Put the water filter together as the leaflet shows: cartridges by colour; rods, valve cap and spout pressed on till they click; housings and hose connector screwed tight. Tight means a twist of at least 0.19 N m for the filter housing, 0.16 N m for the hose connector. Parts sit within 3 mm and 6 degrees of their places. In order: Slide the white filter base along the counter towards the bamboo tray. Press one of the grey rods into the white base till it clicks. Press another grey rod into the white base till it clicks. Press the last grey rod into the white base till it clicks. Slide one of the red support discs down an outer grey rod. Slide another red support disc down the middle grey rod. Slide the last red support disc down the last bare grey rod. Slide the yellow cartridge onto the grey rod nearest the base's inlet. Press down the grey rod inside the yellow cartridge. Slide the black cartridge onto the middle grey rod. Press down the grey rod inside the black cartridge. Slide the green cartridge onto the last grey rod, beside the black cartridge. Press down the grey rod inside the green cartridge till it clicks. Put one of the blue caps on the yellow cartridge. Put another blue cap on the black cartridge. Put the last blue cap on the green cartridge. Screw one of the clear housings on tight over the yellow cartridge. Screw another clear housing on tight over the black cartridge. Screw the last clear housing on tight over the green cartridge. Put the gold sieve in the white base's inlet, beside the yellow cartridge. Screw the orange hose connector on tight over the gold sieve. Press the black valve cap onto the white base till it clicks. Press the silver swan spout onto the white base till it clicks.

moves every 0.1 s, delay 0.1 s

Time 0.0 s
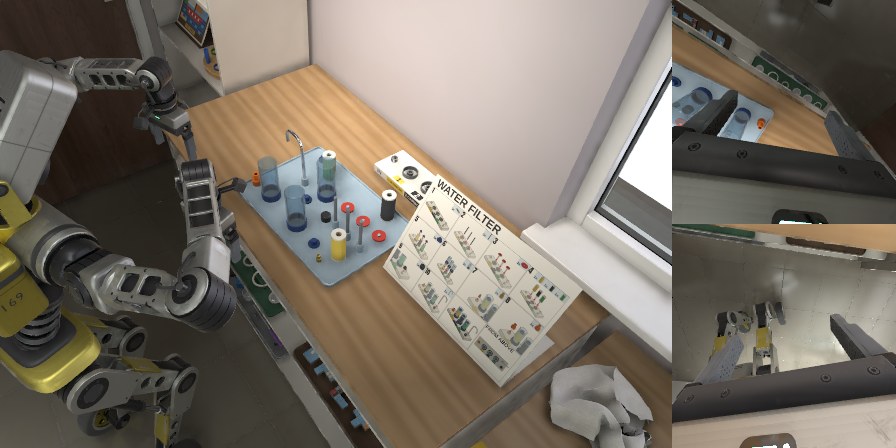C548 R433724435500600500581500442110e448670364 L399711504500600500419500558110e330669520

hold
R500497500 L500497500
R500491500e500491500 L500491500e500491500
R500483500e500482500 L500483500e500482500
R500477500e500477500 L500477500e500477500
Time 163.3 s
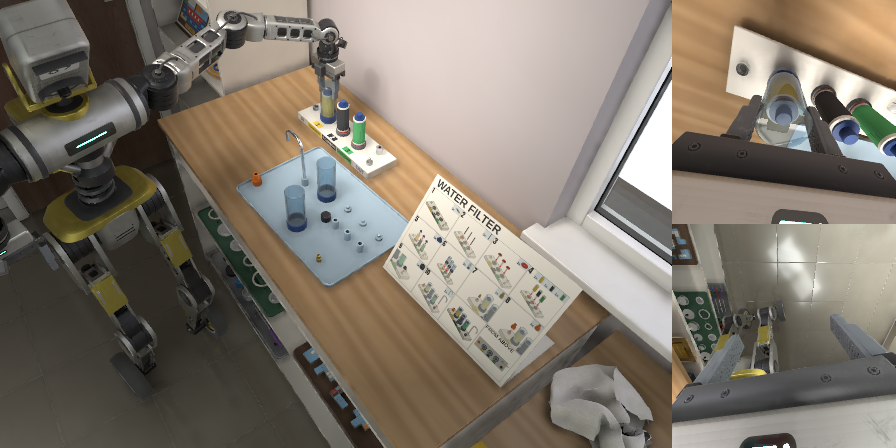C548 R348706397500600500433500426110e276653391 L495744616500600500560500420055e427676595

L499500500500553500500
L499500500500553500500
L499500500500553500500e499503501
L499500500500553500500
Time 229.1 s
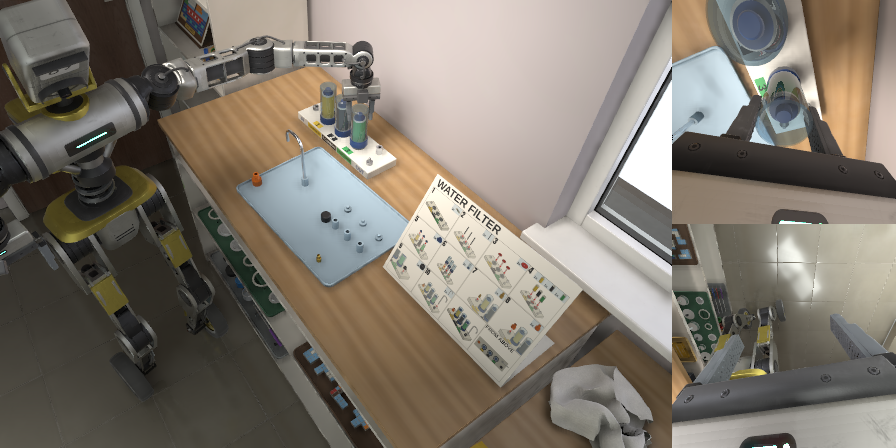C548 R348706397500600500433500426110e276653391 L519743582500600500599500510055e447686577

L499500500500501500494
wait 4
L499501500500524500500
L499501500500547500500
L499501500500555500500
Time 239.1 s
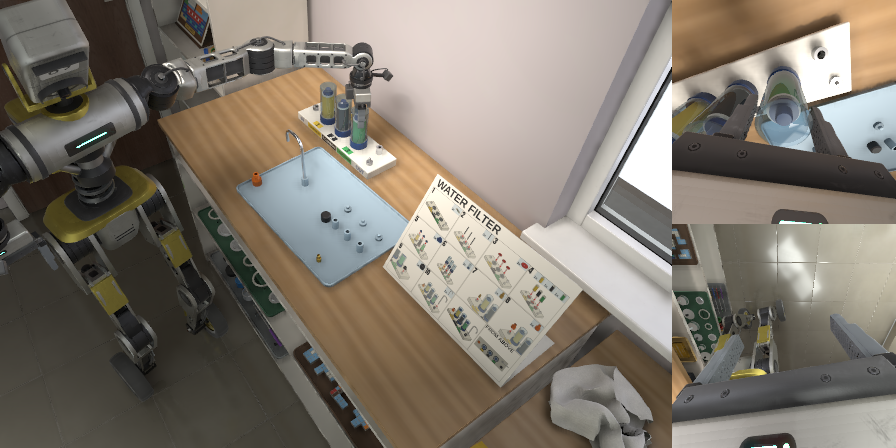C548 R348706397500600500433500426110e276653391 L519745582500600500519500402063e447686577

L500500501501449500500
L500500500501449500500
L500500499500449500500
L500500500500449500500
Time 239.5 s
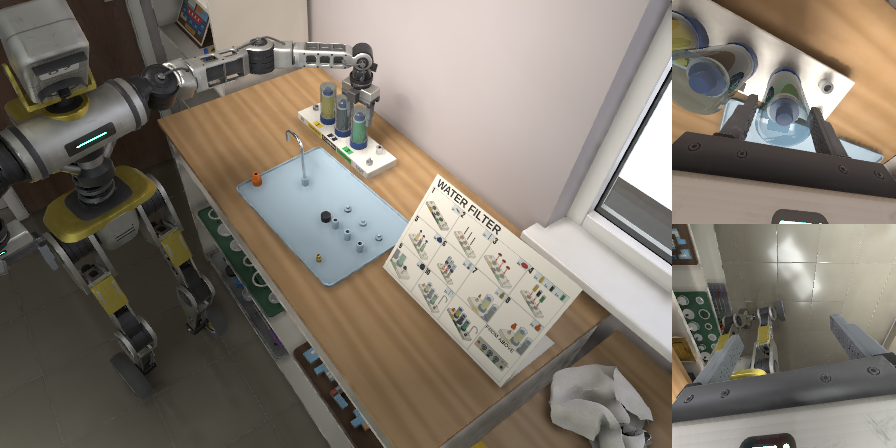C548 R348706397500600500433500426110e276653391 L519745582500600500581500442063e447686577

L500500500500449500500
L500500500500453500487
L500500500500472500500
L500500500500492500500
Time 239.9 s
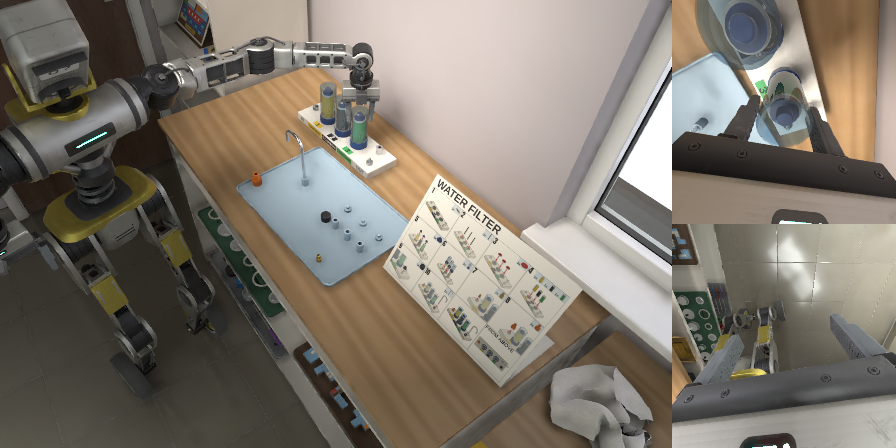C548 R348706397500600500433500426110e276653391 L519744582500600500600500508054e447687577

hold
hold
L499500500500501500495
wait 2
L499501500500523500500
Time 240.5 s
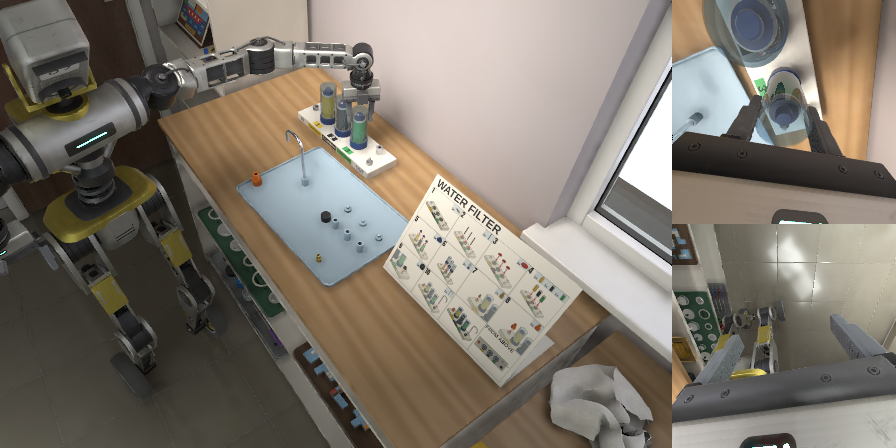C548 R348706397500600500433500426110e276653391 L519744582500600500600500510055e447687577

L499501500500546500500
L499501500500555500500
L499501500500556500500
L499501500500556500500
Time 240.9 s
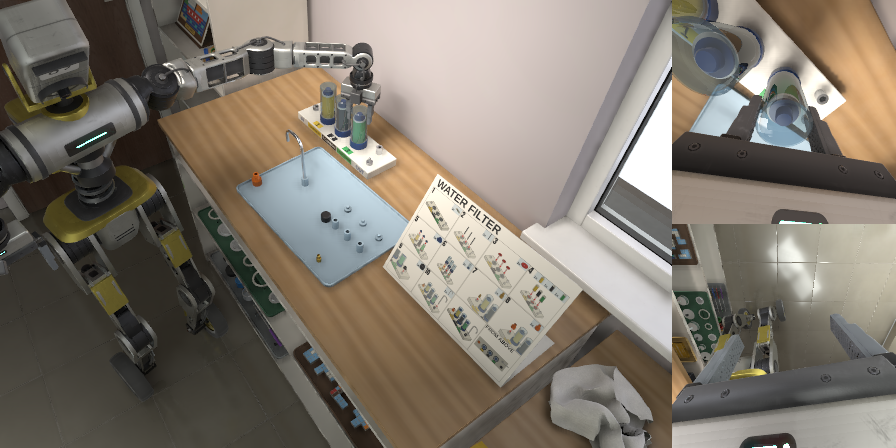C548 R348706397500600500433500426110e276653391 L519745582500600500586500449055e447687577

L500501500500556500500
L500501500500556500500
L500501500500556500500
L500501500500555500500
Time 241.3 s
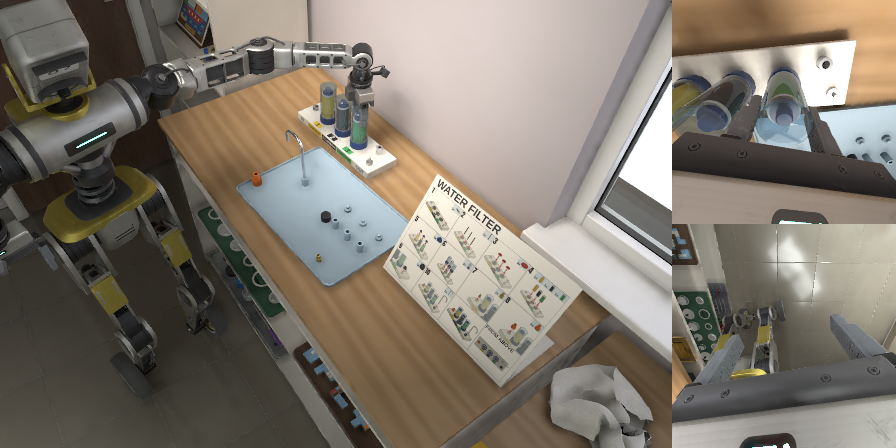C548 R348706397500600500433500426110e276653391 L519745582500600500520500402055e447687577

L500501500500555500500
L500501500500555500500
L500501499500555500500
L500501499500555500500
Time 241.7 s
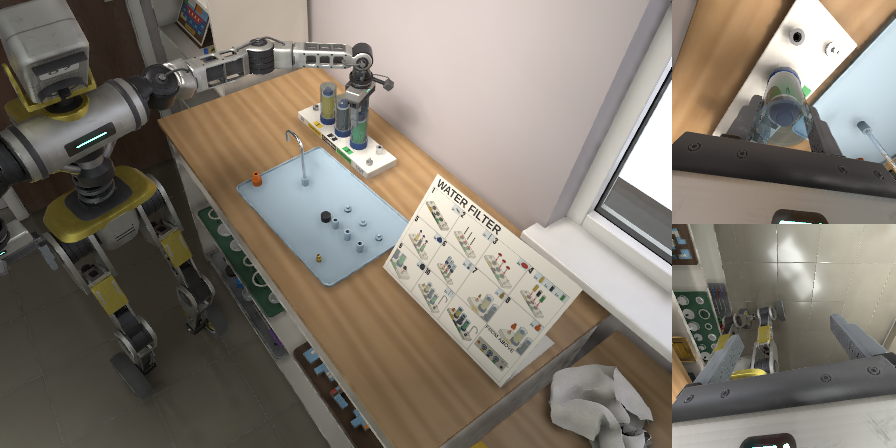C548 R348706397500600500433500426110e276653391 L519745582500600500442500418055e447687577

L500501499500555500500
L500501499500555500500
L500501499500555500500
L499501499500555500500
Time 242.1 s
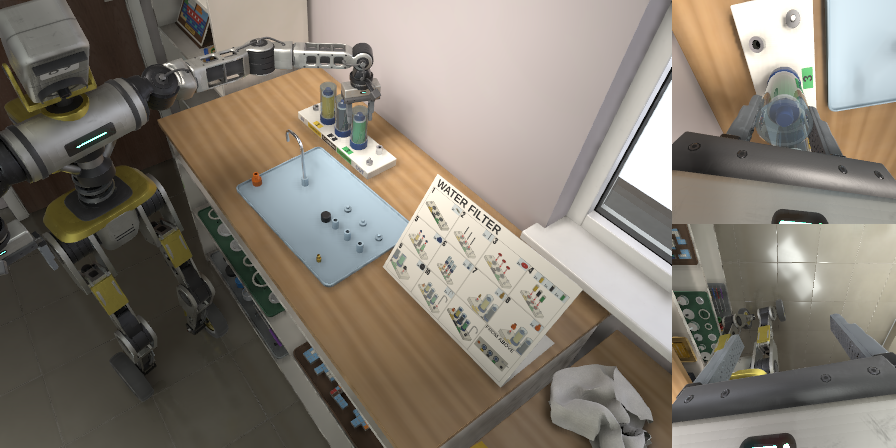C548 R348706397500600500433500426110e276653391 L519745582500600500401500487055e447687577

L499501499500555500500
L499501499500555500500
L499501499500555500500
L499501499500555500500
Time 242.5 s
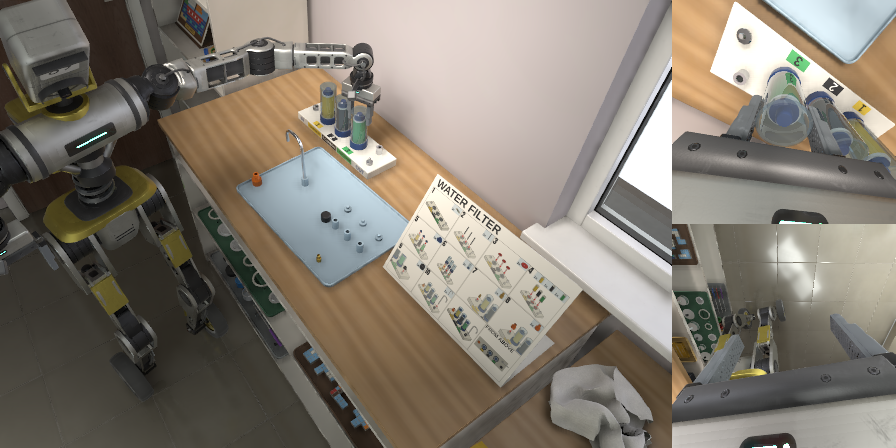C548 R348706397500600500433500426110e276653391 L519745582500600500423500564055e448687577

L499501499500552500510
L499501499500534500508
L499500499500511500500
L500499501500483499500
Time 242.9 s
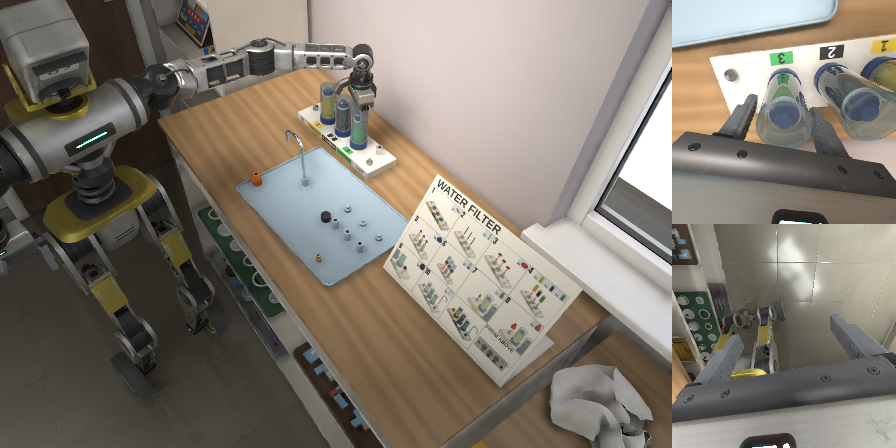C548 R348706397500600500433500426110e276653391 L519745582500600500473500596065e448687576

L500500500500460500500
L500500500500450500500
L500500500500449500500
L500500500500449500500
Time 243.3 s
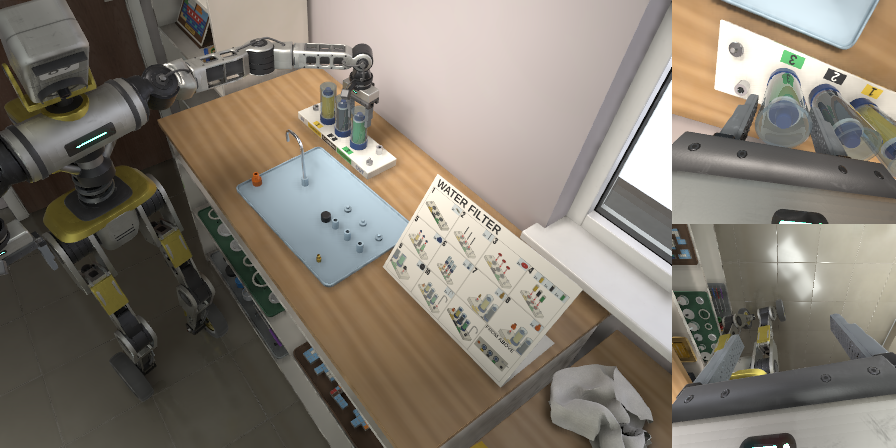C548 R348706397500600500433500426110e276653391 L519745582500600500425500566063e447687577

L500500500500449500500
L500500500500450500500
L500500500500450500500
L500500500500449500500
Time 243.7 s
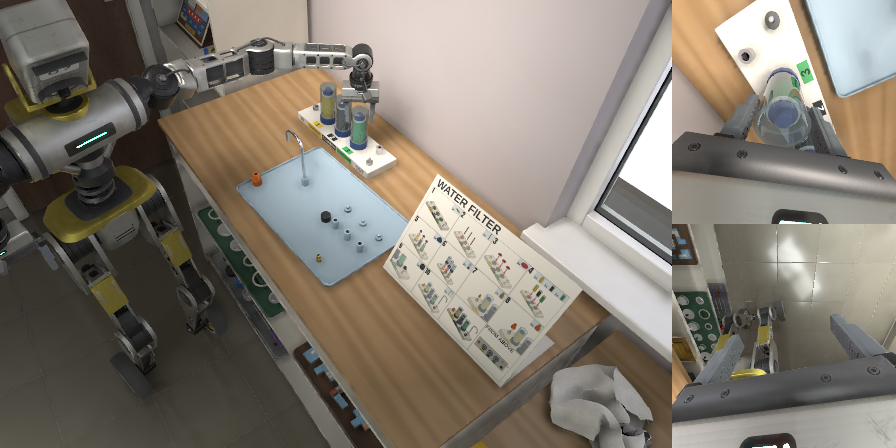C548 R348706397500600500433500426110e276653391 L519745582500600500400500496063e447687577

L500500500500449500500
L500500500500449500500
L500500500500449500500
L500500500500449500500
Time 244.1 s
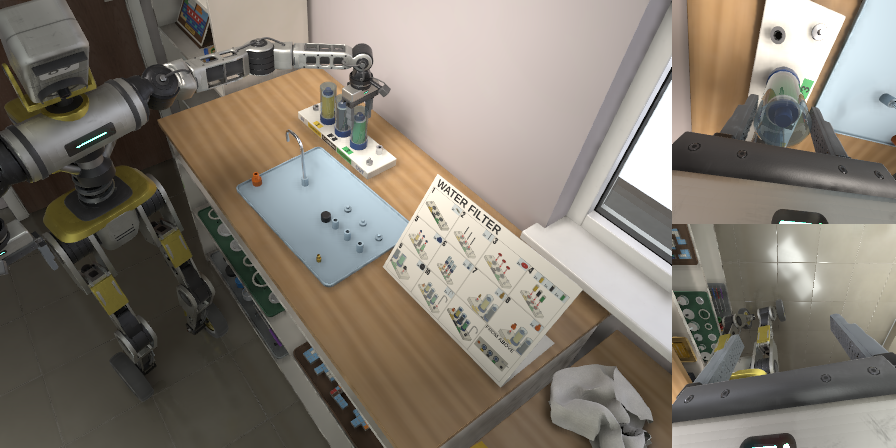C548 R348706397500600500433500426110e276653391 L519745582500600500431500428063e447687577

L500500500500449500500
L500500500500449500500
L500500500500450500500
L500500500500450500500
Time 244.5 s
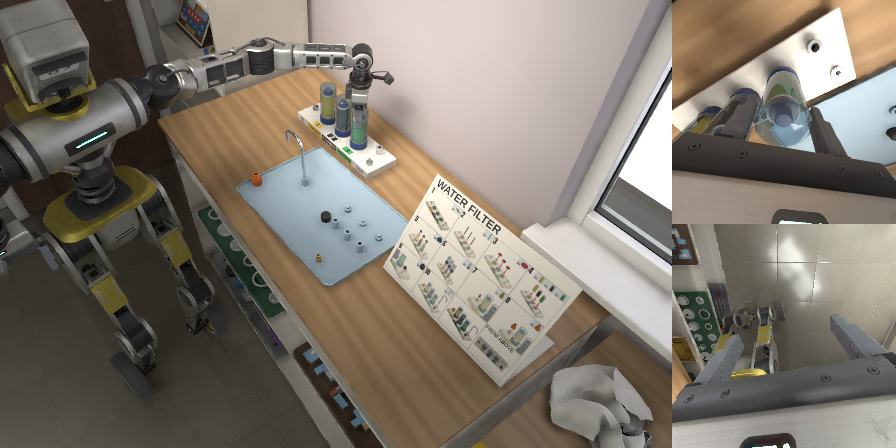C548 R348706397500600500433500426110e276653391 L519745582500600500500500400063e447687577

L500500500500449500500
L500500500500449500500
L500500500500449500500
L500500500500449500500
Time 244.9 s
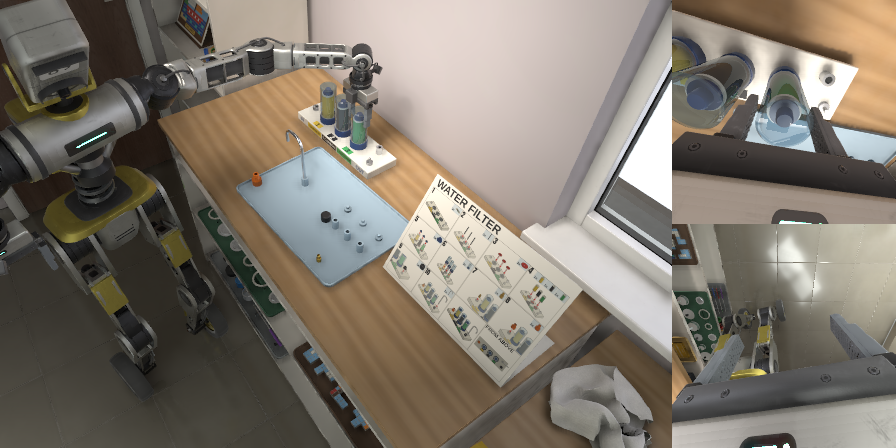C548 R348706397500600500433500426110e276653391 L519745582500600500569500427063e447687577

L500500500500449500500
L500500500500449500500
L500500500500453500488
L500500500500472500500
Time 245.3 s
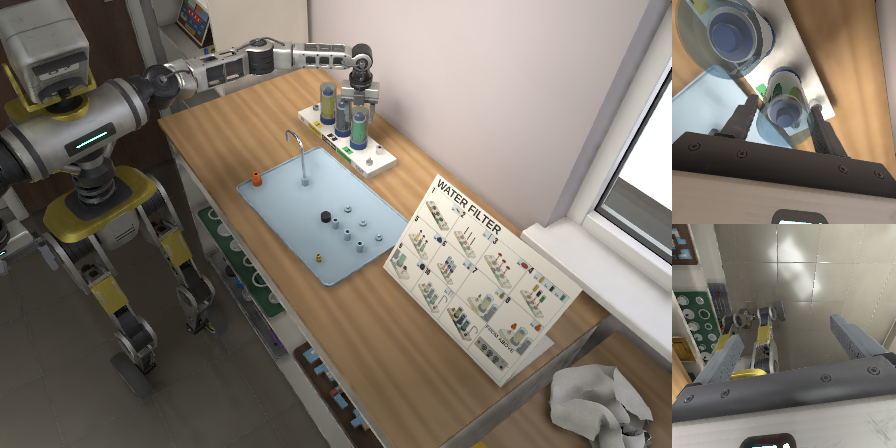C548 R348706397500600500433500426110e276653391 L519745582500600500600500495063e447687577

L499500501500492501500
hold
L499500500500501501494
hold
hold
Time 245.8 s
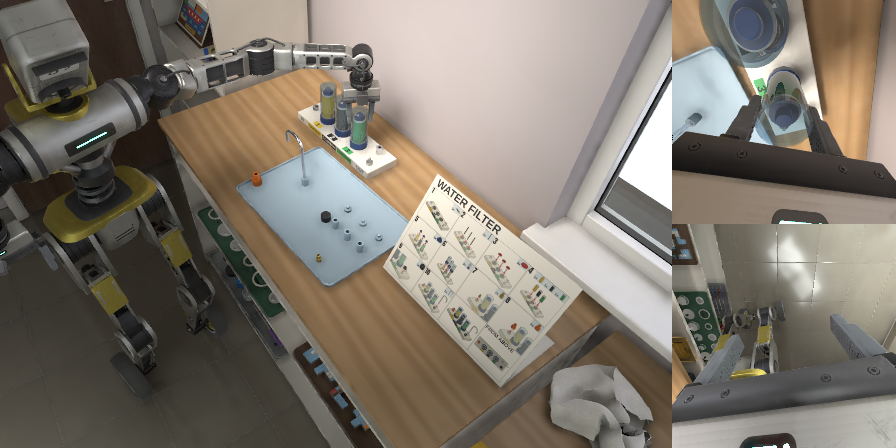C548 R348706397500600500433500426110e276653391 L519745582500600500600500510056e447688577

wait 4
L498500500
hold
hold
L498500500500521501500
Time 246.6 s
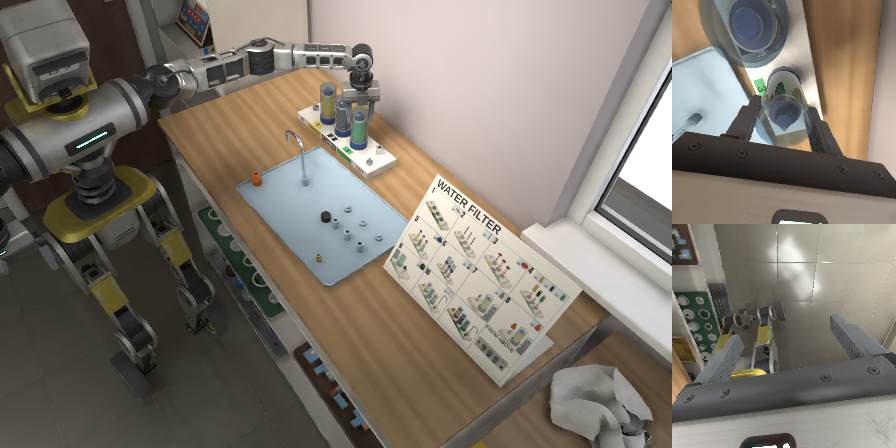C548 R348706397500600500433500426110e276653391 L519745582500600500600500510056e447687577

L498500500500542501500
L498500500500551500500
L498500501500551500500
L499500500501551500500
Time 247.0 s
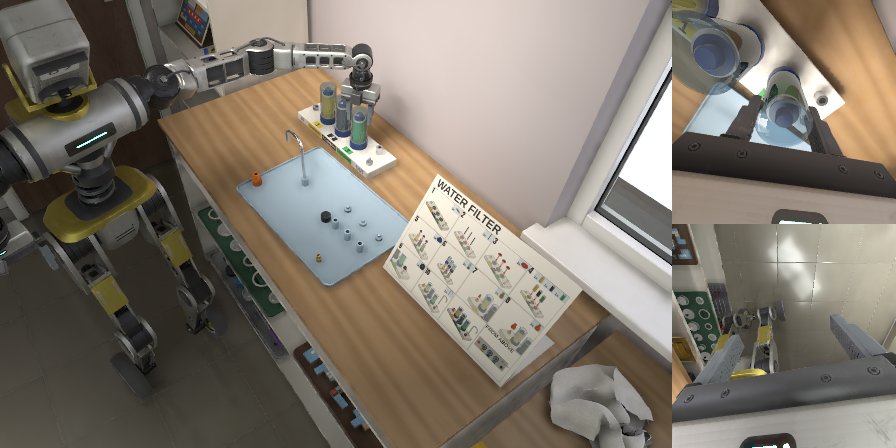C548 R348706397500600500433500426110e276653391 L519745582500600500588500453056e447687577

L499500500501551500500
L499500500501552500500
L499500500501552500500
L499500500501551500500
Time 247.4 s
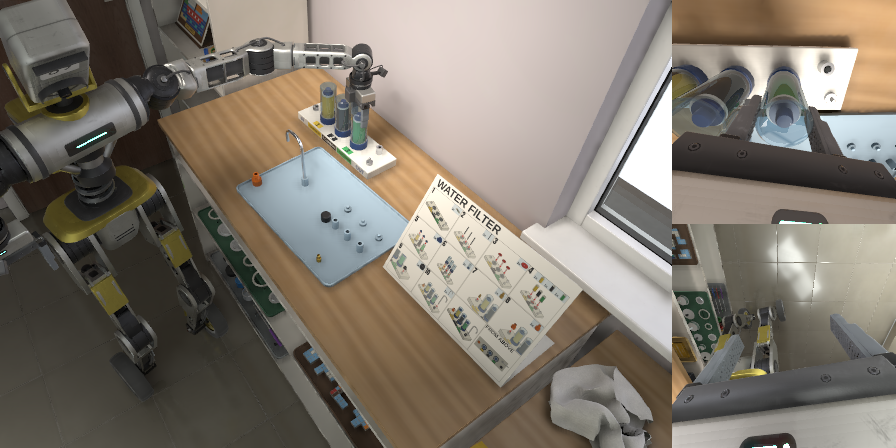C548 R348706397500600500433500426110e276653391 L519745582500600500531500405056e447687577

L499500500501551500500
L499500500501551500500
L499500500501551500500
L499500499501552500500
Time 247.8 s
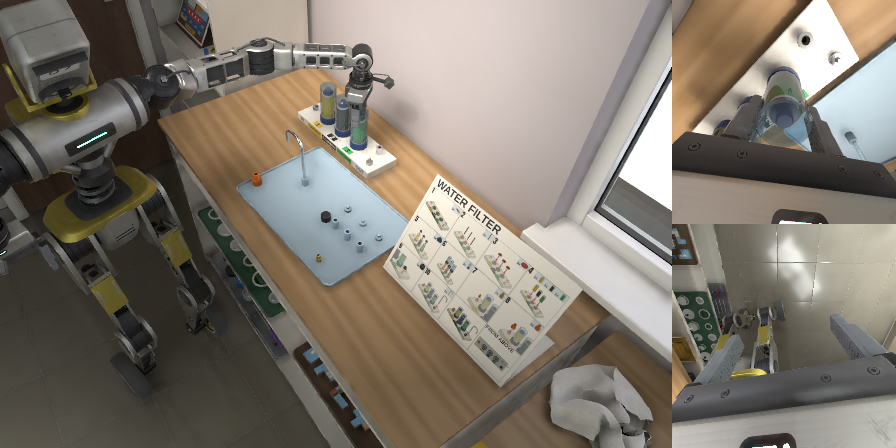C548 R348706397500600500433500426110e276653391 L519746582500600499458499409056e447688577

L499500499501552500500
L499500499500552500500
L499500499500551500500
L499500499500551500500
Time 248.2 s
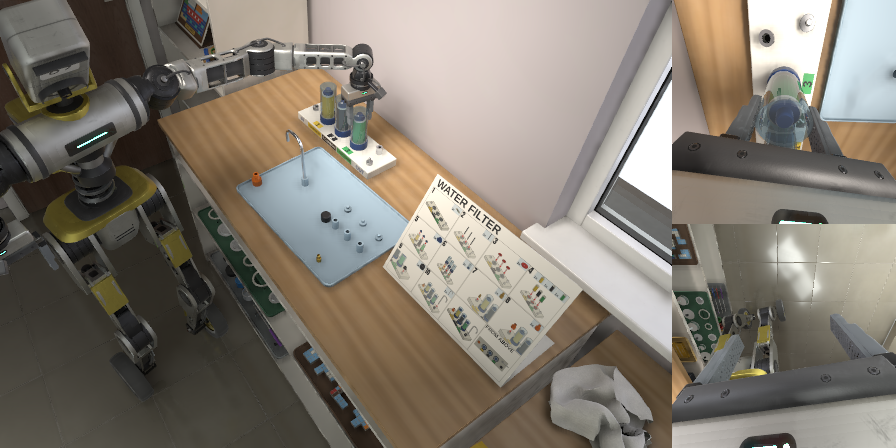C548 R348706397500600500433500426110e276653391 L519746582500600500407500464056e447688577

L499500499500552500500
L499500499500552500500
L498500499500551500500
L498500499500551500500
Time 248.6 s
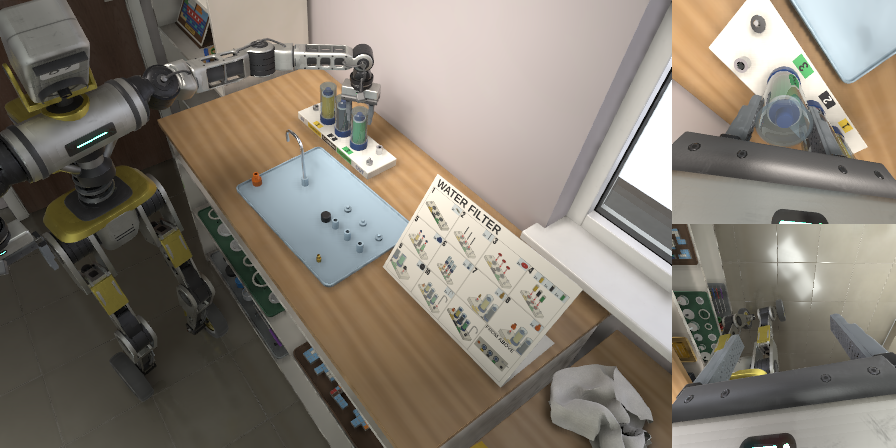C548 R348706397500600500433500426110e276653391 L519746582500600500407500538056e448688576

L498500499500548500500
L498500499500531500500
hold
hold
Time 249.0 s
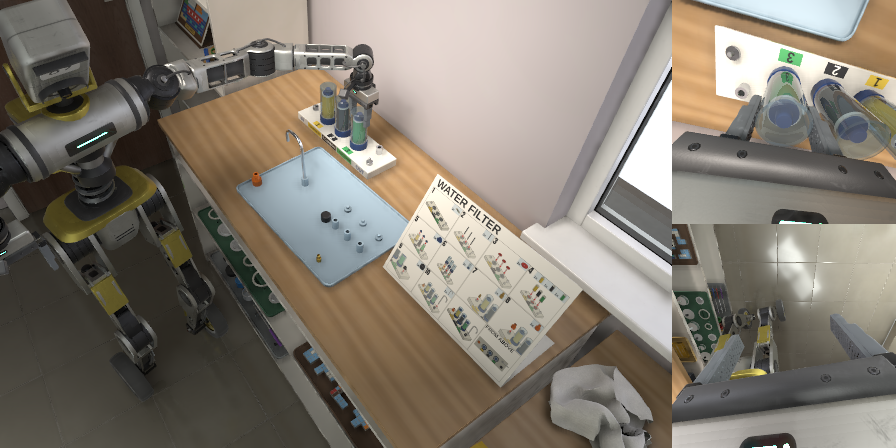C548 R348706397500600500433500426110e276653391 L520746582500600500440500580056e447688577

hold
L498500499500507500500
L498500499500512500500
L497500499500510500500
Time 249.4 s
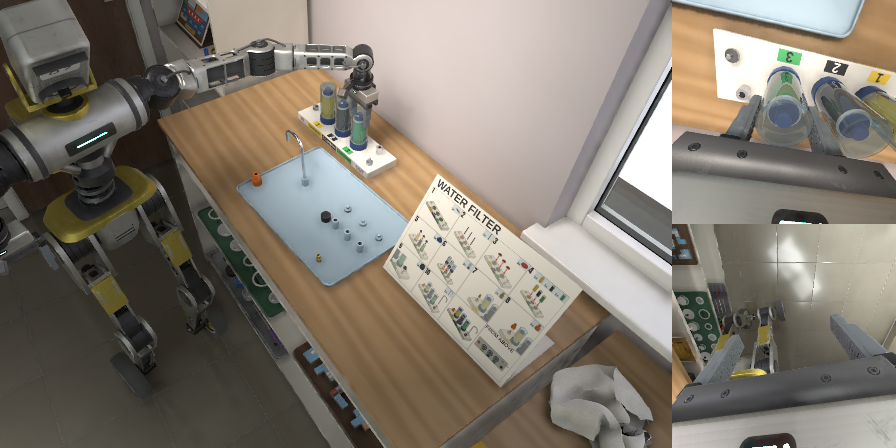C548 R348706397500600500433500426110e276653391 L520746582500600500445500583056e447688577

hold
hold
L498500499499507500500
L498500499499512501500
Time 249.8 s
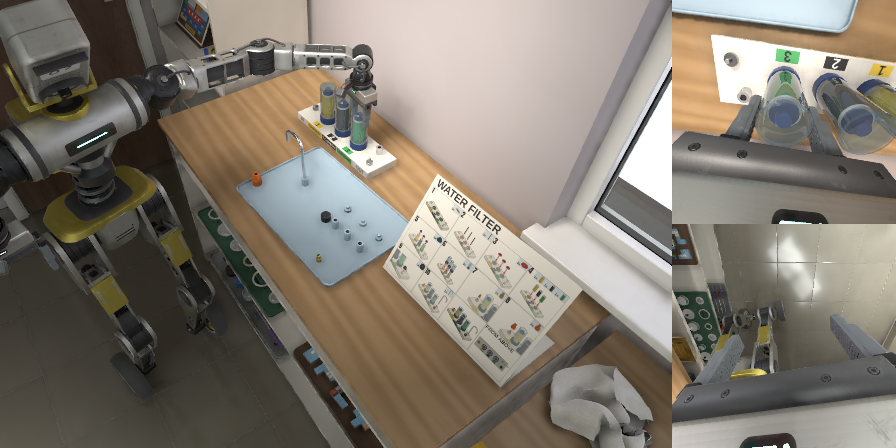C548 R348706397500600500433500426110e276653391 L520746582500600500450500587056e447688577

L497500499500509501500
hold
L497500499500502500500
hold
